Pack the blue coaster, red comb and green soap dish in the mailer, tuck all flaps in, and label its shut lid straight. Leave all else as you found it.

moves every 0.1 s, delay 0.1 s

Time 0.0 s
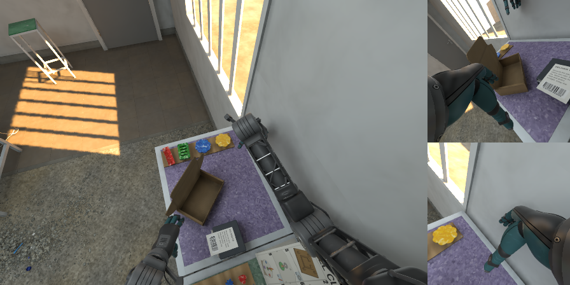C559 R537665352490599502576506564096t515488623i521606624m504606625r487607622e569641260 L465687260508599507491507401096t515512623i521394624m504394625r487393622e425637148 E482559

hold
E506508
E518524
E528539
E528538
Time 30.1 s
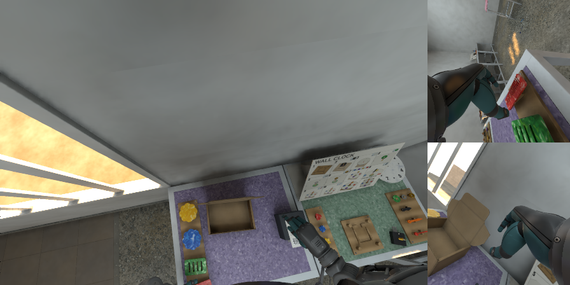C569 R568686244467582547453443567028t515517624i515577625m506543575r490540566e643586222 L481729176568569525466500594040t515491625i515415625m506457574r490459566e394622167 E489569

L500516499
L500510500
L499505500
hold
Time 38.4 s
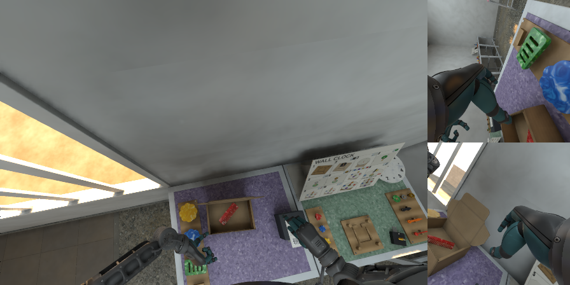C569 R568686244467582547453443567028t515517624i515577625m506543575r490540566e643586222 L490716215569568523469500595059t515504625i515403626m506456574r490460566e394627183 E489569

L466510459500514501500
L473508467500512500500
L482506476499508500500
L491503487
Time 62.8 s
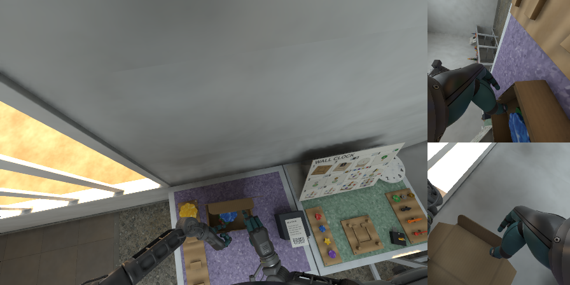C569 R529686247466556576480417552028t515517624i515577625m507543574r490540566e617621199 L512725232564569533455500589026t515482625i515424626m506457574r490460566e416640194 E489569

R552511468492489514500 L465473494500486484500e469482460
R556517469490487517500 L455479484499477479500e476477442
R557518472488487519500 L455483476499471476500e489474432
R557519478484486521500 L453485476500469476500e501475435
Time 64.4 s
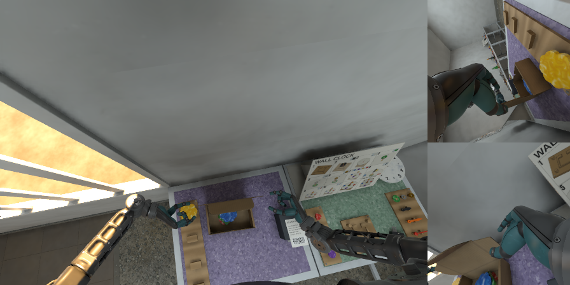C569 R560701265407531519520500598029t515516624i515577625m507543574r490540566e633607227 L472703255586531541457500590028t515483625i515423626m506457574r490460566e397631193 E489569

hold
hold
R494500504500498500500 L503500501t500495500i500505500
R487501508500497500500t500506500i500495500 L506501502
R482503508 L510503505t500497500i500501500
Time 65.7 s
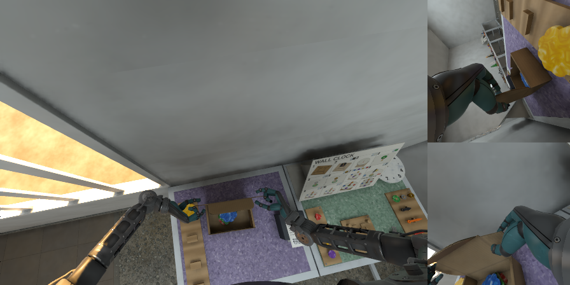C569 R546704269406531517518500598018t515524624i515570625m506543574r490540566e627614227 L483706260585531543455500589020t515478624i516429625m506457574r490460566e404635197 E489569

Rt500504500i500496500 Lt500495500i500504500
hold
Rt500504500i500496500 Lt500495500
Rt500503500i500496500 Lt500496500i500504500
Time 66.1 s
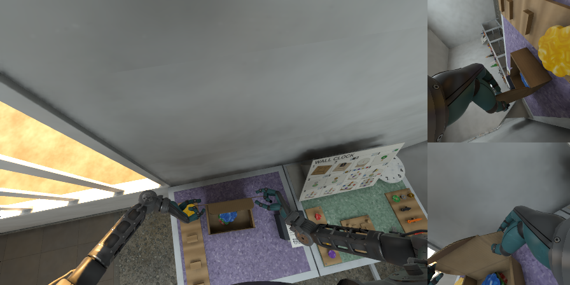C569 R546705269406531517518500598013t515527624i515567625m506543575r490540566e627614227 L483706260585531543455500589013t515473624i516432625m506457574r490460567e404635197 E489569

Rt500503500i500496500 Lt500497500
Rt500503500i500496500 Lt500497500i500504500
Rt500503500i500496500 Lt500497500i500504500
Rt500503500i500496500 Lt500496500i500504500
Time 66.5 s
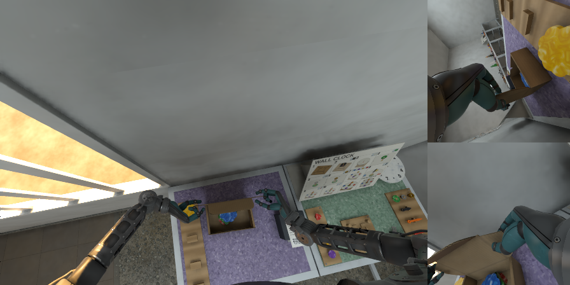C569 R546705269406531517518500598008t515530624i515563625m506543575r490540566e627614227 L483706260585531543455500589008t515470624i516436625m506457574r490460567e404635197 E489569

Rt500503500i500495500 Lt500496500i500504500
Rt500498500i501495500 Lt500496500i500504500
Ri501495500 Lt499496500i500504500
Ri501495500 Lt499496500i500505500
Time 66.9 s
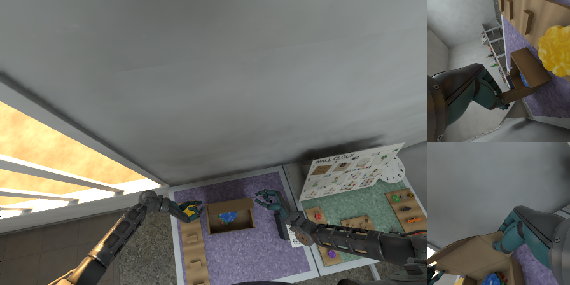C569 R546705269406531517518500598005t515530624i516556626m506543575r490540566e627614227 L483706260585531543455500589000t515464624i516441625m506457574r490460567e404635197 E489569

Ri500495500 Lt500496500i501505500
Rt500501500i500497500 Lt500496500i500505500
Rt501510498i502492496m500500498r500500499 Lt500499500i501505500
Rt502520494i504483491m500500497r500500497 Lt501489496i502511496m500500499r500500498
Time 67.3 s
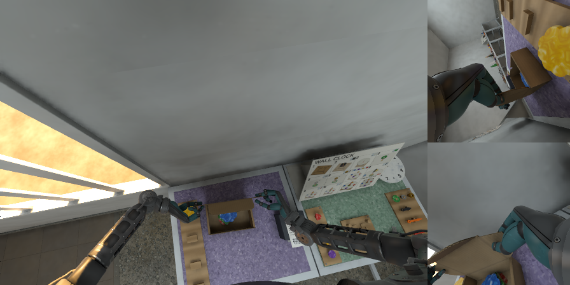C569 R548709267406531517518500598003t515530624i516553626m506543575r490540566e629619225 L485710258585531543455500589000t515462625i516445626m506457574r490460567e406639195 E489569

Rt503527489i505476486m500500497 Lt503478490i504521489m500500497r500500497
Rt503526489i505477487m500500497r500500497 Lt504470485i506528483r500500497
Ri505477487m500500497r500500497 Lm500500497r500500497
Ri505476486m500500497r500500497 Li505528485m500500497r500500497
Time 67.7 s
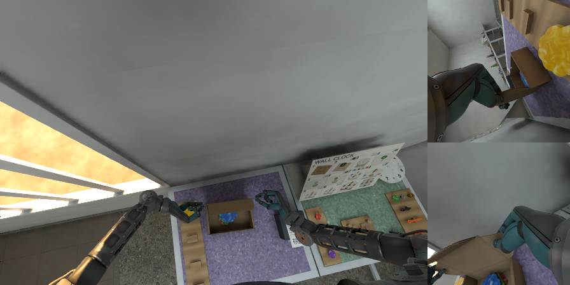C569 R546705269406531517518500598000t515537623i517548623m506543570r490540563e627614227 L483706260585531543455500589000t515460624i517447625m506456572r490460563e404635197 E489569

Rm500500497r500500497 Lm500500497r500500497
Rm500500497r500501497 Lm500500497r500500497
hold
R500500500m500500497r500501498 L499500500500499500500m500500497r500499497
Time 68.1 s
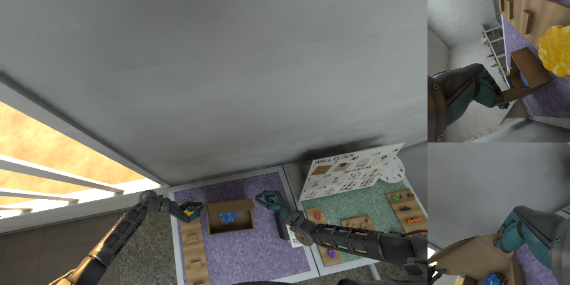C569 R546705269406531517518500598000t515537623i517548624m506543566r490541558e627614227 L483706260585531543455500589000t515459624i517447625m506456568r490460559e404635197 E489569

R500500498500503500500 L500500498500496500500
R500500496500508500500 L501500496500491500500m500500497
R499500491500516500500m500501498r500501499 L503500492500484500500m500500497r500499499
R497500489501522500500 L506500490501478500500
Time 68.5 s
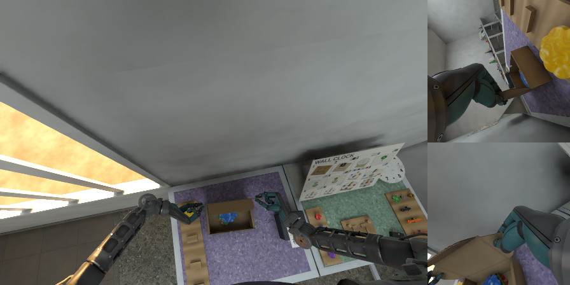C569 R548709266409531528529500596000t515537623i517549624m507544564r490542557e628620221 L485710257579531553444500583000t515459624i517447625m506456564r490458557e406639188 E489569

R495500487501524500500 L507500489501475500500
R494500488500525501500 L509499491501474499500m500499499r500499499e515498453
R493500489500526501500 L511499493501474499500e522498453
R491501489501527501500 L512499492501474499500
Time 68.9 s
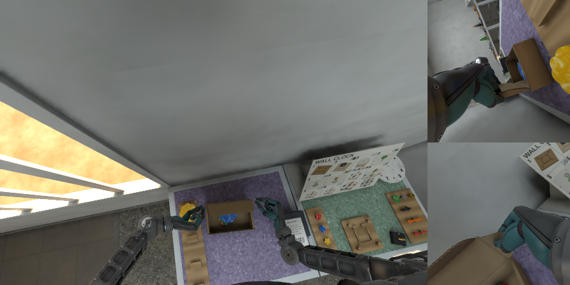C569 R548709263424530558561500579000t514538622i517550624m507544563r490542556e622626208 L487711254554530578418500557000t515460624i517448625m506455563r490457556e410637169 E489569

R489501489501527501500 L513499493502474499500
R488501490502526501500e462521474 L514499494503474499500
R488501491502526501500t504521491i505473485m500501500r500501499e459520478 L516499495503475499500
R486501492502525501500 L516499496503476499500
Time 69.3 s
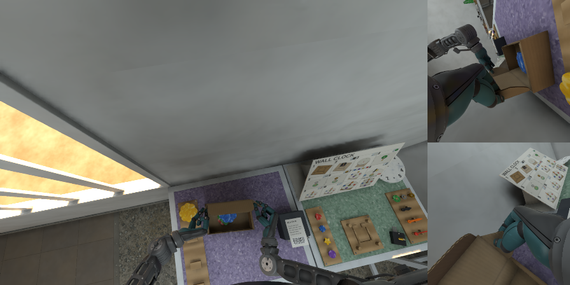C569 R544705262448528581584500554000t515539622i517550624m507545563r490542556e609628201 L487706254526528592404500528000t516460624i517449625m506455563r490457556e420631158 E489569

R485501492503523501500 L516499496504478499500
R485501493503520501500 L517500496504480499500e556492485
R485502494504516501500 L517501497504485500500e541494493
R485502495504511502500 L515501498504489500500e530496498
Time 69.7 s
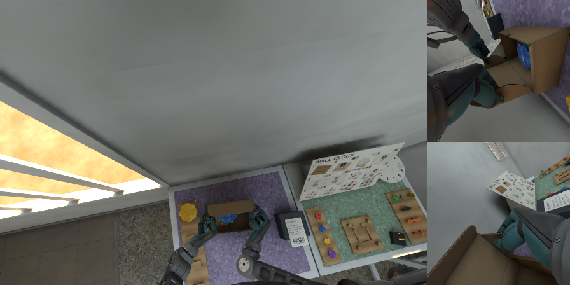C569 R540705259478523595597499523000t516538623i517549624m507545563r490543555e588636193 L491707252495523597400500495000t516460624i517448625m506455563r490457556e448628147 E489569

R488503494503506501500 L514502496504494500500e521499502
R491505493501503501500t502524489i505475485 L514504493504498500500e513501504
R494507490500500500500 L511507490504501500500e502503505
R496509488498497500500 L509509487504503499500e492506506
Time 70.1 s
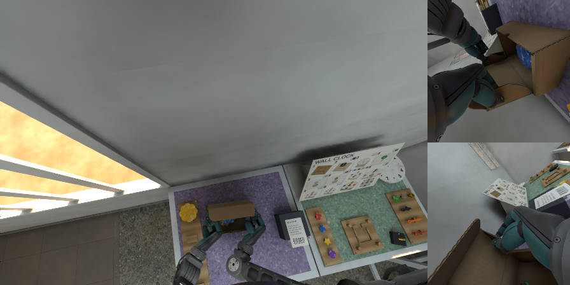C569 R540711254485520597599500515000t517537623i517549624m507545563r490543555e584642190 L495712248488518598401499488000t516461624i517449625m506455563r490457556e456632145 E489569

R499511487498494500500 L507512486503507499500t504470486i505525486e483509508
R500513488498492501500 L505513486503510500500e480510510
R502514490499491501500 L502514487502513500500
R503514492499490500500 L501514489501515500500
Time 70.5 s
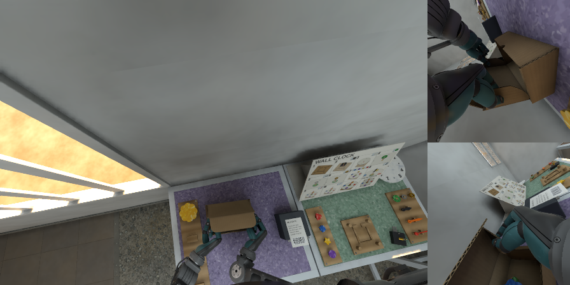C569 R540712250478522595597500523000t518537623i517549624m507545563r490543555e582637192 L494713244499513599400500499000t514461624i517449625m506455563r490457556e446631151 E489569

R502512494499491500500t500524489 L500512492500514500500
R501509496499493501500 L500509494500511500500t507470486
R500505498 L502505497
hold
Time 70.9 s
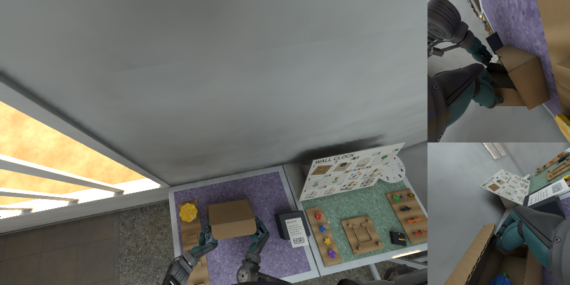C569 R541715248470522593595500531000t517536623i517549624m507545563r490543555e584637192 L493717241512512599401499513000t513461624i517449625m506455563r490457556e439633155 E489569

L504501500
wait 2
Rt499521491i504478488 Lt504484494i502513494
Rt499518492i504481490 Lt501500500i500501500
Rt498517493i503483491 Lt500502500i500498500
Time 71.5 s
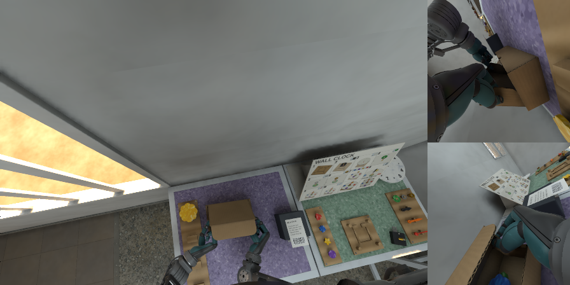C569 R543720246469522593595500531000t517536623i517549624m507545563r490543555e586641191 L495721239512512598401499513000t513462624i517448625m506455563r490457556e441637153 E489569

Rt498516494i503484492 Lt500504500i499496500
Rt498515495i503485493 Lt502508500i499488500m500500502r500501502
Rt498514495 Lt503508499m500502506r500502506
R497501501500499500500i502486494 Lt503506499i499492500m500501504r500502508
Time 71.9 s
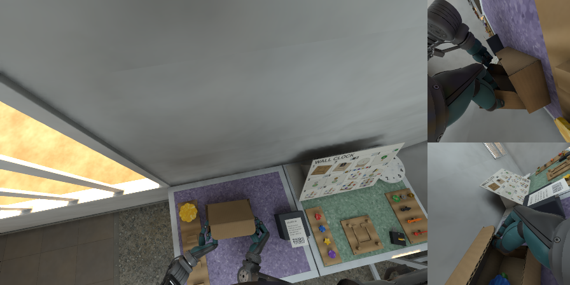C569 R541715248469522592595500532000t516536623i517549624m507545563r490543555e584637192 L494717241513512598401500513010t513472624i516438625m506456565r490458558e438633155 E489569

Rt499513495 Lt503503499m500501506
Ri501487493 Lt503500500m500500505r500501504
Lm500500505
Ri496489494 L499500495t502496500m500500502r500500502
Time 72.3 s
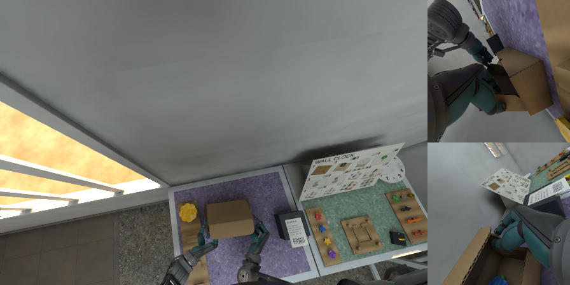C569 R543720246469523592595500532000t518535623i524548624m507545563r490543555e586641191 L496721239513512598401500513017t515478624i515435625m507457572r490460565e441638153 E489569

L496500489t502495500m500500502
L492498481499503500500t502494500
Rt500512496i503487495 L487495476497506500500t501495500
L480487478492514501500t499505500i500493500e459484486
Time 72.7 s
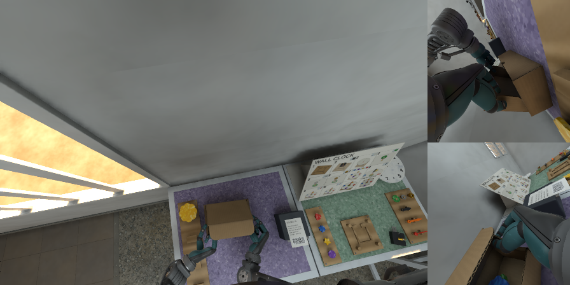C569 R541715248469522592595500532000t515536623i517549624m507545563r490543555e584637193 L492716236516513598401500516012t517473624i515435625m507457574r490460566e437632153 E489569

L475475488486525502500t498507500e436480495
L476467500482533503500t498512500i500488500e418481518
L482467508481537504500t499520500i500480500e414487548
L490472513480538504500e433496565
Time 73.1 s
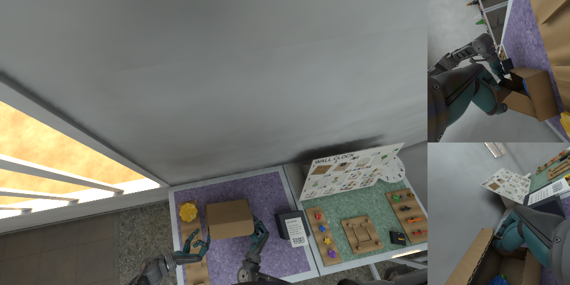C569 R541715248469522592595500532000t515535623i517548624m507545563r490543555e584637193 L485706231550533580414504551027t515482624i515424625m507457574r490460566e412624152 E489569

L498478517479538504500e462507571
L508482520479537504500
L519485523480536504500
L532489524482534504500
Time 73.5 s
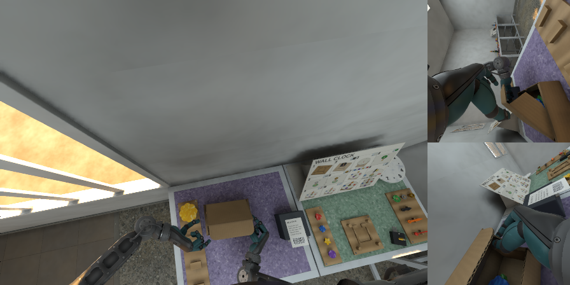C569 R541715248469522592595500532000t515535624i517548624m507545563r490543555e584637193 L487698236578554531451521585048t515496624i515410625m507457574r490460566e393626180 E489569

L547494523485528503500
L557499520489522502500
L561504515493513501500
L557507511497506501500
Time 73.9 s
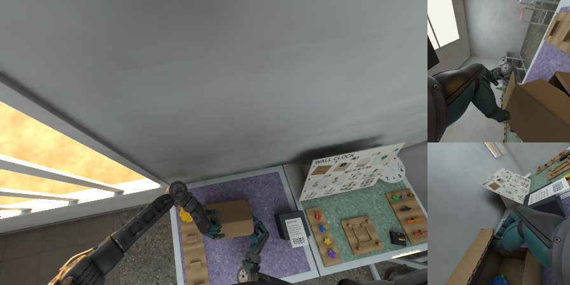C569 R541715248469522592595500532000t515535624i517548624m507545563r490543555e584637193 L510696244580559489485538591048t515497624i515410625m507457574r490460566e416638214 E489569

L545508507
L530506505
L514502503
hold
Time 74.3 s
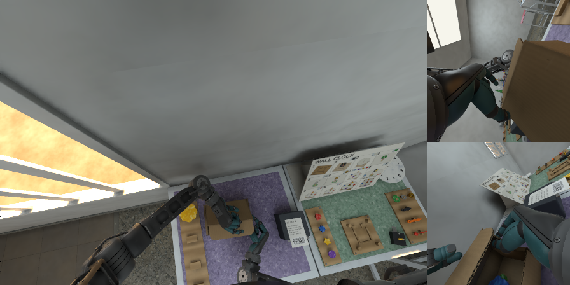C569 R543720246469522592595500532000t515535624i517548624m507545563r490543555e586641191 L526703244580559487486539591048t515497624i515410625m507457574r490460566e431644218 E489569

Rt500514495i502489495 L500500500500500500500
hold
hold
hold
L501503498501500500500t500498500i500502500
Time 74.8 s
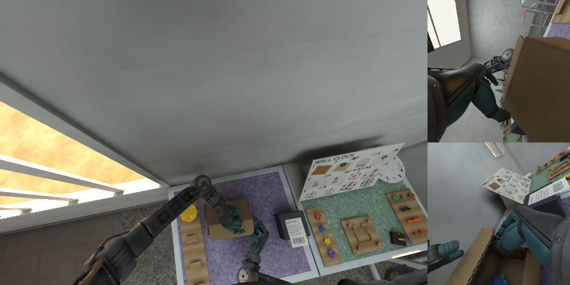C569 R540715248469522592595500532000t515535624i517548624m507545563r490543555e584637193 L525699246580559487486539591048t515497624i515410625m507457574r490460566e429640220 E489569

L503506496502500500500t500493501i500507501m500500499r500500499
L506510494504500501500t500495500i500505500m499500500r501500500
L508513492505500501500t500494500i500506500r500500499
L508512493505500501500t500500499i500499500m500500501r500500501
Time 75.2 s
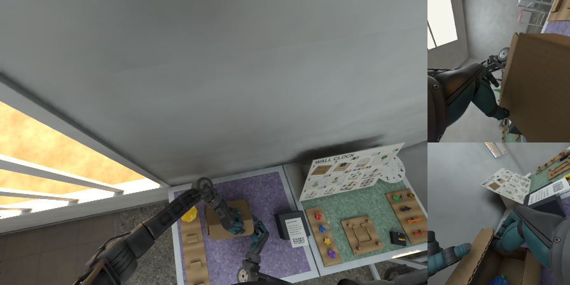C569 R543720246469522592595500532000t515535624i517548624m507545563r490543555e586641191 L529707242579560490486534593039t515490624i515416625m506457574r490460566e432645217 E489569

Rt500511496i501492496 L506509494t500501500
Rt500504499i500497499 L503505497502500500500t500502500
Rt500499500i500501500
Rt501497500i500503500
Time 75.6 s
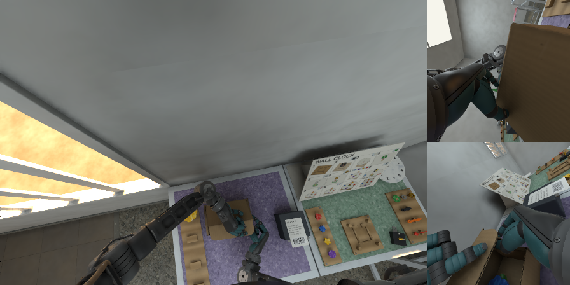C569 R541716248469523592595500532000t515535624i517549624m507545563r490543555e584637193 L528705243579561492486531594041t514492624i515414626m506457574r490460567e431641219 E489569

Rt501495500i500504500 Lt502500501
Rt500489500i498517500m500498504r500498504
Rt500493501i498516501m500499504r500497506 Lt503500501
Rt500498501m500500505r500498508 Lt502497500i500503500m500500499r500500499
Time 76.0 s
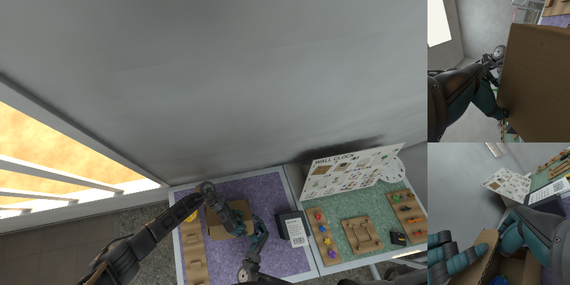C569 R542720246468522592595500532011t515526624i516560624m507544565r490542558e586641191 L530709241579561492486530594042t514492625i515414626m506457574r490460567e433645216 E489569

Rm500500503 Lt502490500i501509500m500500497r500500497
Rr500500504 Lt502484499i501515499
Rm500500502 Lt502484498i501515498m500500497r500500497
Rm500500502 L500501499t501493499i500506499m500500497r500500497
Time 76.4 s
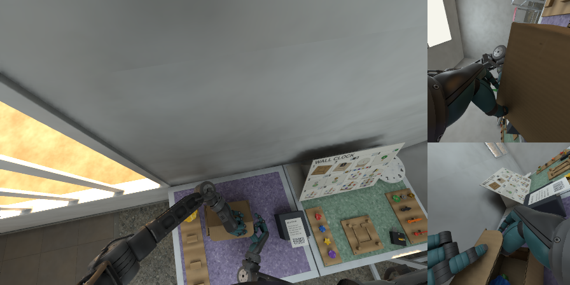C569 R542720246468522592595500532014t515526625i515567625m507544569r490540565e586641191 L531709241579561492486531594027t514482624i515424625m506457571r490460563e433645216 E489569

R500500499m500500502 Lt501500500i501500500m500500497r500500497
Rm500500502 Lt501504500i500497500m500500497r500500497
R500500498m500500502 Lt501505500i500495500m500500497
R502499491m500500502 Lt501505500i500495500r500499499
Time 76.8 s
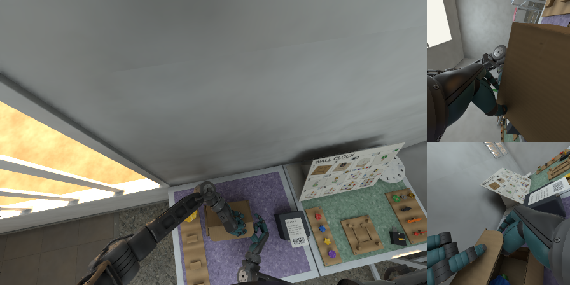C569 R543720246468522592595500532014t515526625i515567625m507544571r490540566e586641191 L531709241579561492486531594029t514483624i515423625m506456568r490460560e433645216 E489569

R504498482m499500502 Lt501504501i500496501m500500501r500499501
R507497471 Lt501503501i500497501m500500503r500500502
R512496466m500500502 Lt501502500m500500503r500500503
R525494476m500500501e519490493 Lt501502500i500499500m500500503
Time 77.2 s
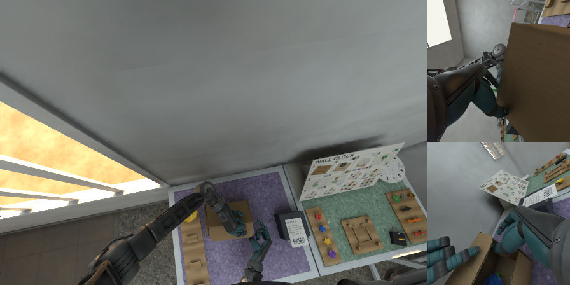C569 R545719237468522592595500533014t515526625i515567625m506544573r490540566e587640188 L530709240579561492486531594036t514489625i515418626m506457569r490459561e433645216 E489569

R536492493500498499500t500506500i500495500 Li500499500r500500502
R535493512500490497500i501489501 Lm500500502
R523496524500480495500t500506500i501490500 Li500499500r500501502
R510498534501471493500t500505500 Lm500500501
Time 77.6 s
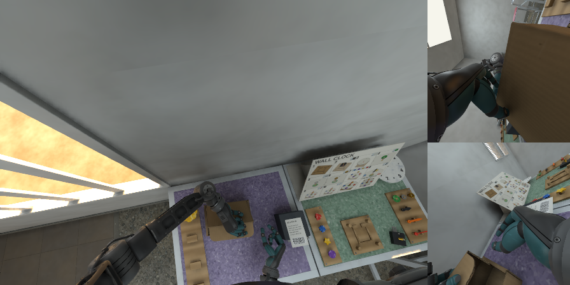C569 R556712239456524587589496546004t515532625i516559626m506543574r490540566e601630191 L528705242579561492486531594039t515491625i515416626m506457572r490459564e431641218 E489569

R502498541501465491500t500505500 Lm500500501
R498498544501462490500t500504499i500495499
R497497545502462489500t500501499i499500500e537482552
R496498545502462488500t500501500i500501500e532481555
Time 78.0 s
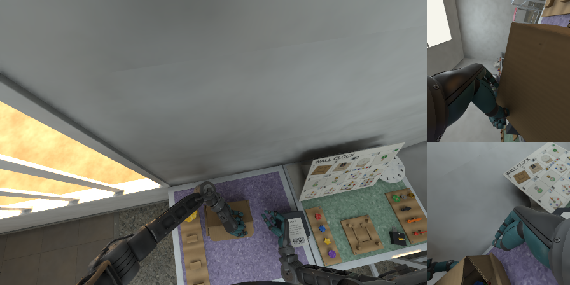C569 R554711254426531559558486580000t515537624i516554625m506543574r490540566e614625204 L529705242579561492486531594039t515490625i515416626m506457573r490460565e431641218 E489569

R493499545501461488500
R487502543499462487500 Lm500500501
R480506540497463486500 Lt500501500
R468515533493466487500
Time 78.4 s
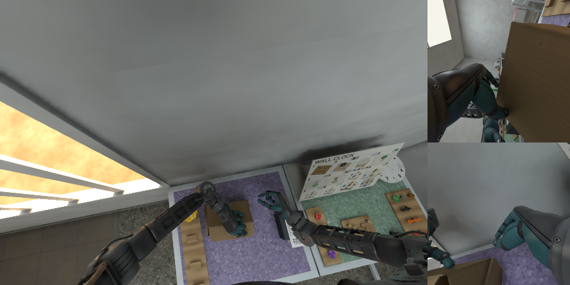C569 R549712270412546514505479598000t515537624i516556625m506544574r490540566e625617226 L529705242579561492486531594039t515490625i515416626m506457573r490460565e431641218 E489569

R459523526489470487500
R460525516488478490500
R469520509490486493500 Lt500499500i500501500m500500499
R483512503494493496500 Lt500498500
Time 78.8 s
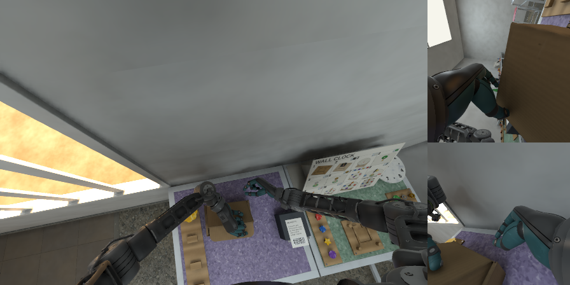C569 R535726276424558471463498593000t515538624i516556625m506544574r490540566e619623246 L531709240579561492486531594040t515491625i515416626m506457573r490460565e433645216 E489569

R493504501498498498500 Lt500501500i500499500m500500501r500500502
Lt500501500
Li501499500r500500501
Li501499500
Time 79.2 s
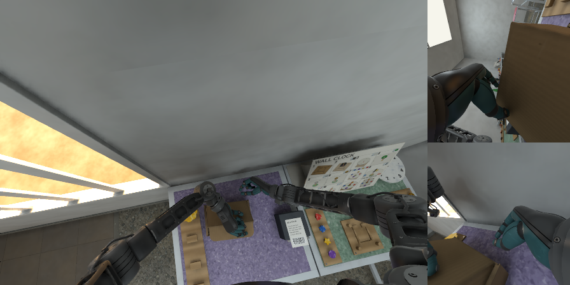C569 R532723278425559469462500592000t515538624i516556625m506544574r490540566e616619250 L528705242579561492486531594041t515492625i515415626m506457574r490460566e431641218 E489569

hold
R501501499
R502508495
R503514490500501500500
R503516485
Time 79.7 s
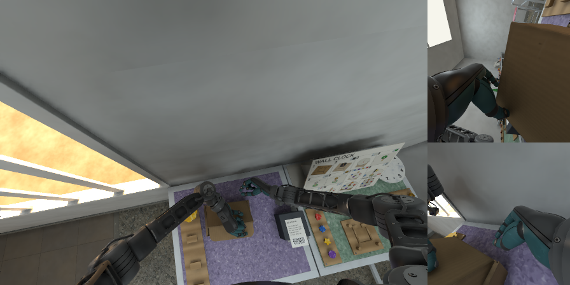C569 R534730274425559469462500592000t515538624i516556625m506544574r490540566e616626246 L531709240579561492486531594041t515492625i515414625m506457574r490460566e433645216 E489569

R504514483500501500500
R503510486
R502506489
Rt499499500 L500502499502500501500i500503500
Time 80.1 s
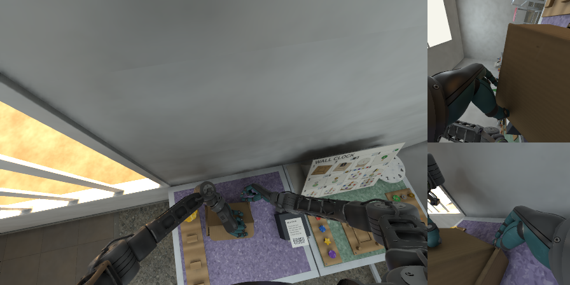C569 R534730271425559470463500593000t516538624i516556625m506544574r490540566e613624246 L528705242579561492486531594042t515492625i515412625m506457574r490460566e431641218 E489569

R500501497t499498500 L501504497505500501500
L501507494509500501500
L502509492513500502500t500501500i501502500
L502510493517500502500t500496500i501506500m500500499r500500499e491501486
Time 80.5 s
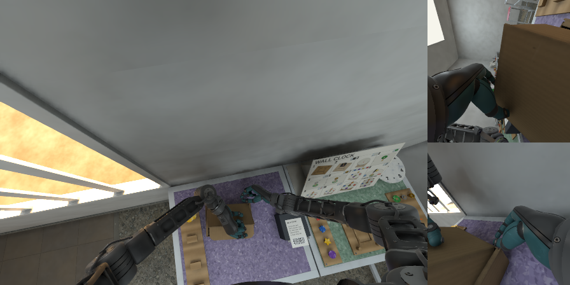C569 R536735268425559470463500593000t515539624i516556625m506544574r490540566e615628243 L531712239578563499485519597042t515492625i515413625m506457574r490460566e431645214 E489569

Rt499497501 L501510495519500502500t501493500i501508500m500500498r500500498
L501509497520500502500i501508500m500500497r500500497
Rt499496501 L500508501520500501500t500494499i500508500m500500497r500500497
L499506504519500501500t500495499i501508500m500500497r500499498
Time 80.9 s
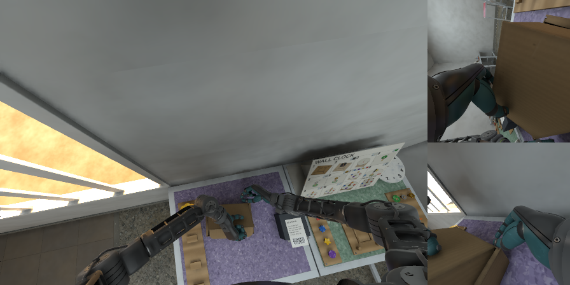C569 R536735268425559470463500593000t515538624i516556625m506544574r490540566e615628243 L531715238576563515486494599035t515486625i515417625m506456571r490460564e427646210 E489569

L498505508518500501500r500499498
L498503510518500500500t500499500i501507500
Rt500496501 L498503511518500500500
Rt501495501 L500503509518500501500r500500499
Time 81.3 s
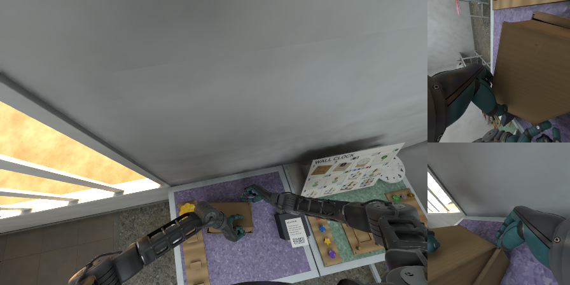C569 R534731271425559470463500593000t513539624i516556625m506544574r490540566e613624245 L528712242576557531487466593030t515482624i515418625m506456568r490459561e420641208 E489569

L500505509519500501500
R499501497t502494501 L500505508516499501500m500500501
L501505506512499501500
Rt503492502 L501503506507500501500
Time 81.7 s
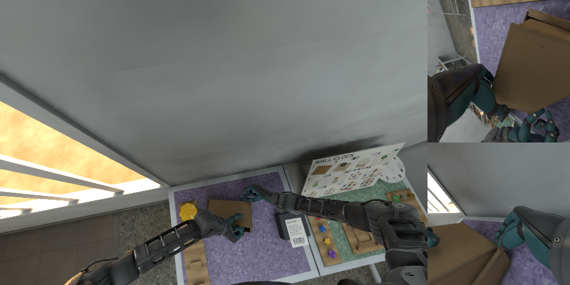C569 R534731271425559470463500593000t513540623i516556625m506544574r490540566e613624245 L528713244574552542488448584030t515482624i515420625m506456567r490459561e418640205 E489569

Rt503491502 L501502506503500500500
hold
Rt503490502
Rt504490502
hold
Rt504490503
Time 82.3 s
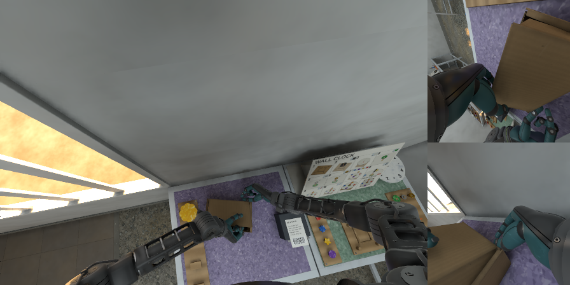C569 R536735269425559470462500593000t514539623i516556625m506544574r490540566e615628244 L530717242574550544488445582029t515482624i515420625m506456566r490459561e420645202 E489569

hold
Rt505490503
Rt505490502 Lr500500501
hold
hold
Rt505490502
hold
Rt506490502
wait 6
Rt506489501
hold
hold
